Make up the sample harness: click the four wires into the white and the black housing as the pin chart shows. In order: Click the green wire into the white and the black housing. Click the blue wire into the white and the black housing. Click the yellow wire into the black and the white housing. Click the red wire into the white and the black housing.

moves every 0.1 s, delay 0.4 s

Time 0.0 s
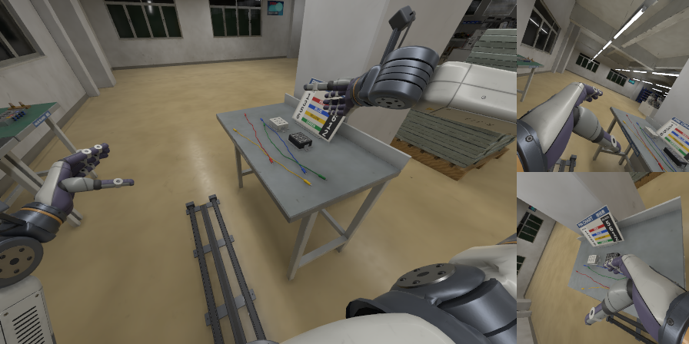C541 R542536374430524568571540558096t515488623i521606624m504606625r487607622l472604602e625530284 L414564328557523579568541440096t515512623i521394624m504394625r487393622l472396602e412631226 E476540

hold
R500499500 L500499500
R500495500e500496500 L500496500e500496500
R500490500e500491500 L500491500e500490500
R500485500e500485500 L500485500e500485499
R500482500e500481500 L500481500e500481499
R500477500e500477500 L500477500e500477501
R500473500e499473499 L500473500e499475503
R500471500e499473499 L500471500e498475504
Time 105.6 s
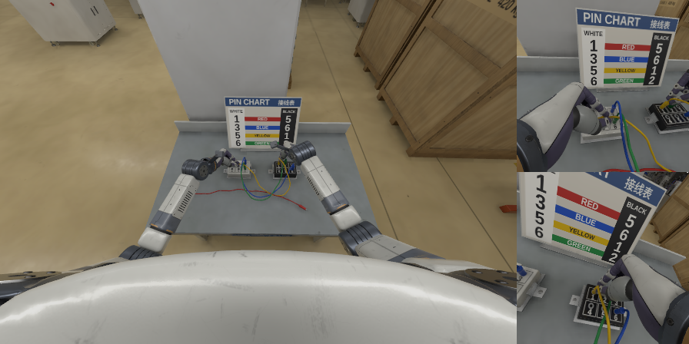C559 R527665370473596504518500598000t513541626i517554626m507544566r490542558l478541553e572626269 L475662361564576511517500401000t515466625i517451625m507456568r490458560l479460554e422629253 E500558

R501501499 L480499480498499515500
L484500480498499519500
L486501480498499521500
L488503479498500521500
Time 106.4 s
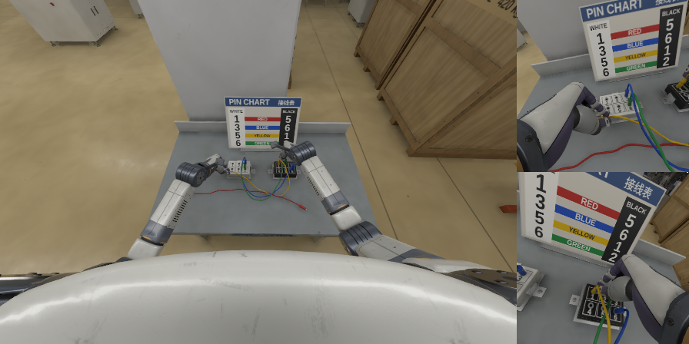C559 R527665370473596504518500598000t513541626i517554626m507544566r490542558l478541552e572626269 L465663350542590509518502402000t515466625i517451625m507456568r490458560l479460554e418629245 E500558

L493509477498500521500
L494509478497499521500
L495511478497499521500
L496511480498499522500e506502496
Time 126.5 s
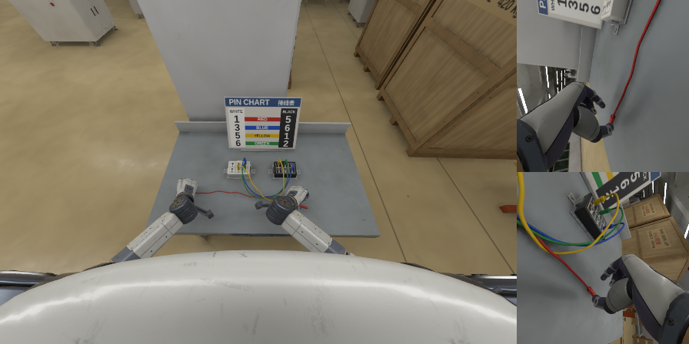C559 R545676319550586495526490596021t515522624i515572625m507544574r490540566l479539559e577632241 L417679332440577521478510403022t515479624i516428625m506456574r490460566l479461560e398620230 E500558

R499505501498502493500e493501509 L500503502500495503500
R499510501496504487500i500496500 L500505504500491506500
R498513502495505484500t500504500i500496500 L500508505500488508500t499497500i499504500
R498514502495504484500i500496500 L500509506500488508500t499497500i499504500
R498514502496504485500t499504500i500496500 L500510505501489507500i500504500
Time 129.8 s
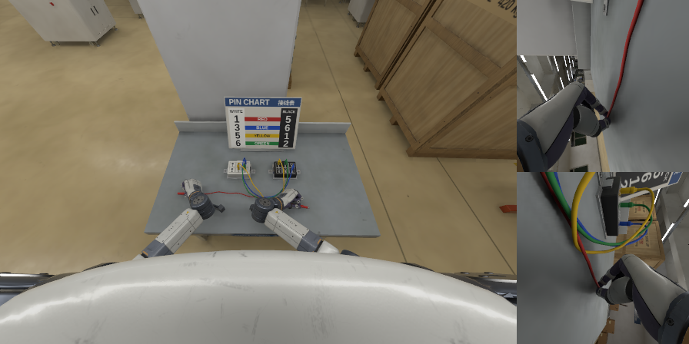C559 R545683319573567483530490595000t513539625i517553626m507544566r490541559l479541553e563633250 L417684334426567508498509400000t514466624i517451625m506456566r490458558l478459553e412628236 E500558

hold
hold
hold
R503500499 L504500500
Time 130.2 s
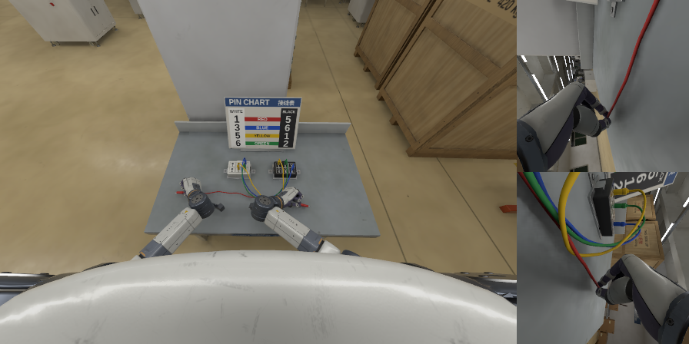C559 R545680319573567483530490595000t513539625i517553626m507544567r490541559l478540554e564633250 L417680334426567508498509400000t514466624i517451625m506456567r490458559l478460554e412628236 E500558

R517499498 L521499498
R534498497500500501500 L541496496500500499500
R544494498501500506500e543495487 L552492496500499494500
R544490500502499512500 L550487498500499488500
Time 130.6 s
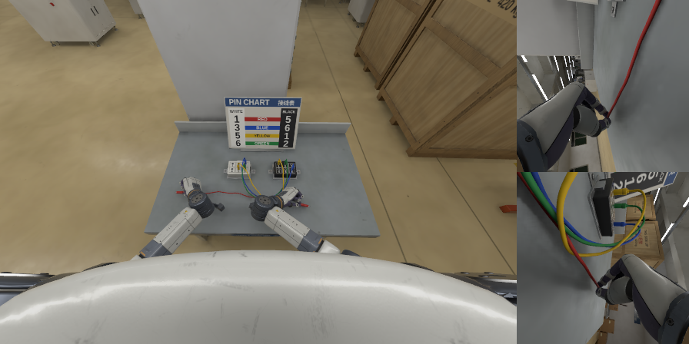C559 R545680319573567483530490595000t513539625i517553626m507544568r490541560l478540554e564633250 L417680334426567508498510400000t514466624i517451625m506456568r490458560l479460555e412628236 E500558

R535484504504498517500 L541484501500499483500
R523481506504498519500 L532482503500499480500e508502501
R512475512505498521500 L524479509500499479500
R506471518504497521500 L519476515500499478500
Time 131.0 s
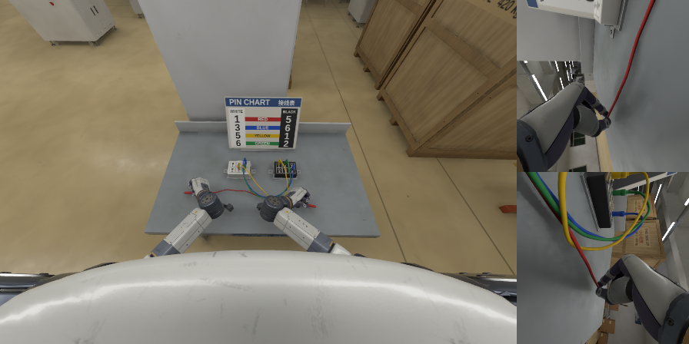C559 R555679318571568484531491595000t513539625i517553626m507544568r490541560l478540554e573632247 L429679333428569508498510400000t514466624i517451625m506456568r490458560l479460555e419630236 E500558

R502467524504497521500 L516474521500499478500
R501467527504498520500 L514475524501499479500
R500468529505498520500 L512477527501499479500
R499470530505498521500e511494513 L511480528501499479500
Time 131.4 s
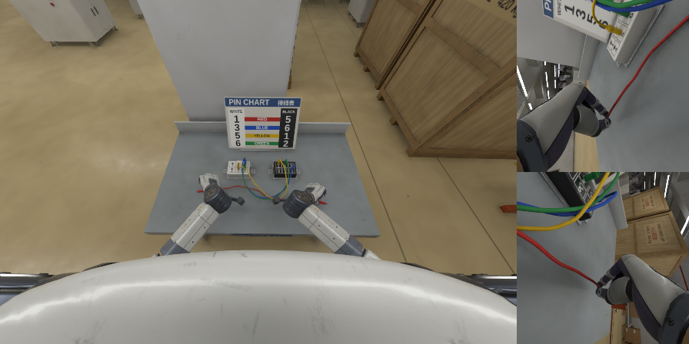C559 R564672321553584489530493595000t513539625i517553626m507544568r490541560l478540554e588628242 L443673334446584507502510401000t514466624i517451625m506456568r490458560l479460555e423632237 E500558

R495471532504497521500e508494517 L510482531500499478500
R491473534504497521500 L510485533500499479500
R486475536504498521500 L510487535501499479500
R482478535504498521500 L509490534501499479500
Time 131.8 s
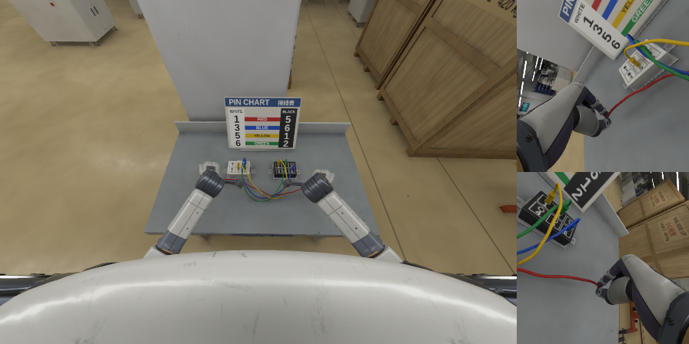C559 R564661331529596495528496596000t513539625i517553626m507544568r490541560l478540554e593626243 L450664343471596508506510401000t514466624i517451625m506456568r490458560l479460555e425632242 E500558

R479482533505498520500 L509492530501499479500
R478489529505497520500 L508495526500499479500e501496517
R475495525505498521500t502507498r500500501l501500501 L510498519500499479500e494495512
R474500521504498521500 L510500514501498479500e488495508
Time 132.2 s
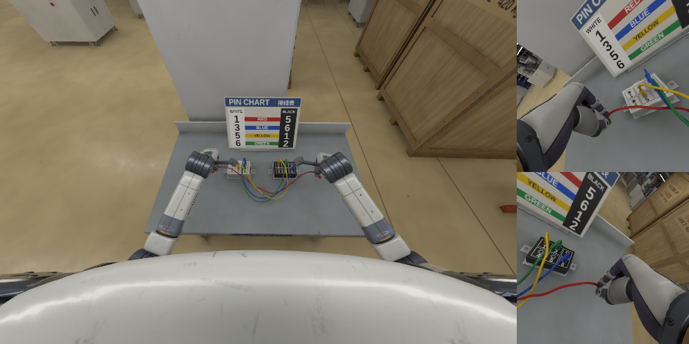C559 R559650344501600501526499597000t513539625i517553626m507544568r490541560l478540554e594624250 L455658355499600508510508401000t514466624i517451625m506456568r490458560l479460555e427631252 E500558

R473502517505498521500 L509502510501498478500
R476505513505497521500 L508503507501499478500
R483510508505497521500 L507503504501499478500
R493515503504498520500 L506505501501499480500
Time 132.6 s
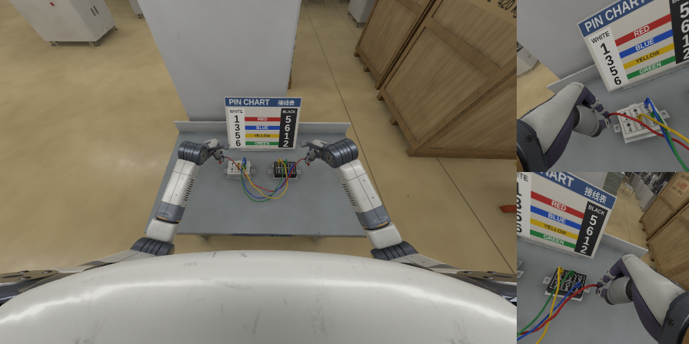C559 R550645355475597506523500597000t513539625i517553626m507544568r490541560l478540554e589625256 L459655365526596508513505401000t514466624i517451625m506456568r490458560l479460555e428629259 E500558

R499520500503499516500 L504506500500499485500
R500523499502499510500 L504507500500499490500
R498526500 L504508500
R496526500 L504511500
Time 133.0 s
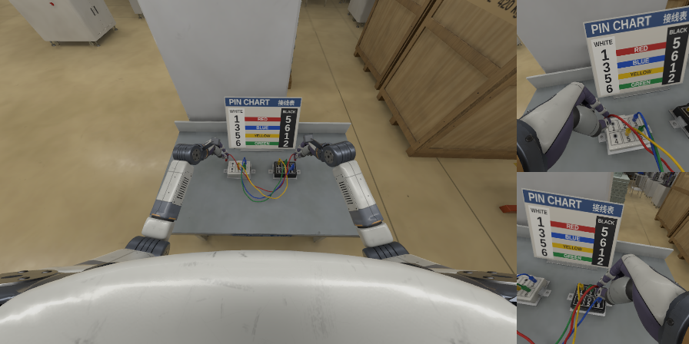C559 R540646361449586510519500598000t513539625i517553626m507544568r490541561l479540555e585627256 L464656368552585510516502401000t514466624i517451625m506456568r490458560l479460555e426628259 E500558

R492523499 L504512500
R489520498 L503512500
R490513498 L502508500
hold
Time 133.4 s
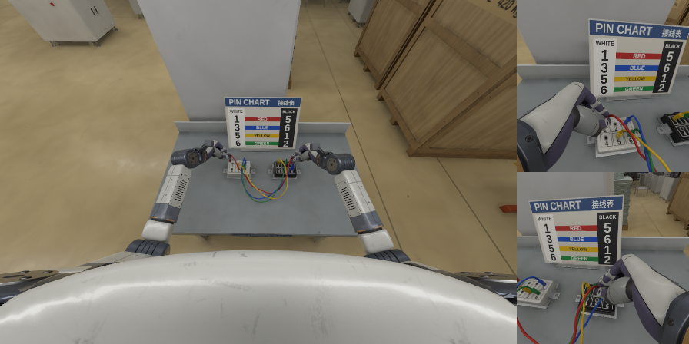C559 R539653361437577511518500598000t513539625i517553626m507544568r490541561l479540555e585628252 L465657369564576511517500401000t514466624i517451625m506456568r490458560l479460555e426629258 E500558

hold
hold
hold
R496501499 L501502505
